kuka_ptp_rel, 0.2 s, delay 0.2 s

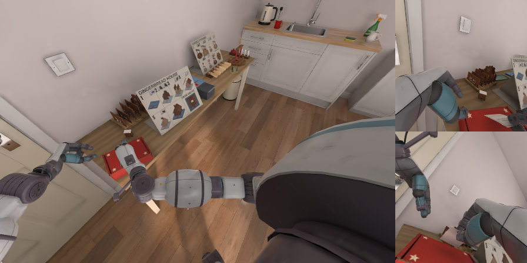R joints 30 22 -55 110 -61 -62 86, 662 15 917, 81 1 -58, 58 -11 81, 0, tips 21 51 153, 29 67 154, 6 66 154. L joints 48 50 -50 103 43 -29 65, 735 146 925, 17 -66 -73, -98 -8 -16, 14, tips 21 -34 153, 23 -82 155, 9 -55 93. Torso joints 533. Base. Camera 135 -45 1507, 53 -38 -75, -58 -81 0

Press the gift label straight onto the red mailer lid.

R: PTP_REL {A1 -0.39, A2 0.00, A3 -0.25, A4 -0.70, A5 -1.17, A6 0.21, A7 1.19}
L: PTP_REL {A1 4.14, A2 -2.27, A3 -5.46, A4 -3.15, A5 8.04, A6 2.78, A7 -8.36}
L: GRIP(13.5)
SET_torso({t1 -0.9})
